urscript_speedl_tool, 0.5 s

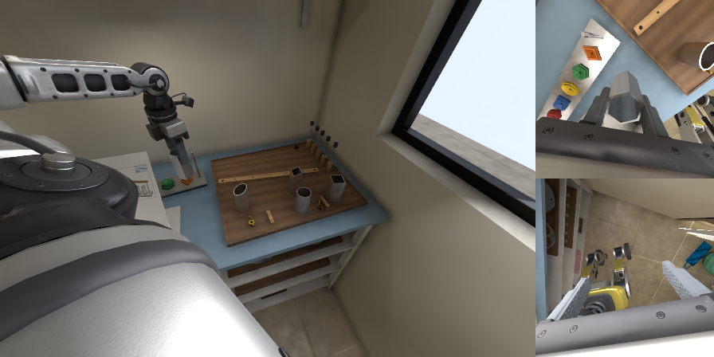R 293 133 -70, 0 100 0, 73 0 -68, 110. L -260 341 454, 0 100 0, 74 0 -67, 44. Base. Head 43 44. Camera 539, 0 69 72, 100 0 0

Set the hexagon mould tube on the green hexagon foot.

speedl(in_tool([0.000, 0.000, 0.000, 0.00, 0.00, 0.00]), a=5) # right
rq_move(0) # right
speedl(in_tool([-0.059, -0.194, 0.067, -0.02, -0.01, -0.15]), a=5) # left
rq_move(180) # left
set_base([0.000, 0.000, 0.000])
set_head([0.00, 0.00])
